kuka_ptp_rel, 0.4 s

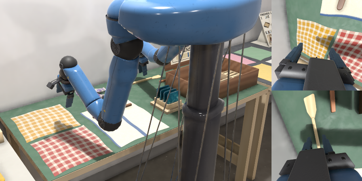R joints 25 42 55 -11 -90 80, 617 -510 871, 1 -21 -98, -96 26 -7, 38. L joints -3 12 118 4 -105 -97, 550 170 964, 42 -10 -90, -88 20 -43, 94. Torso joints 673. Base. Camera -681 1035 1678, 60 -68 -42, -75 -66 -1

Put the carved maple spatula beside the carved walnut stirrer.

R: PTP_REL {A1 0.11, A2 0.29, A3 -1.22, A4 0.01, A5 0.93, A6 0.07}
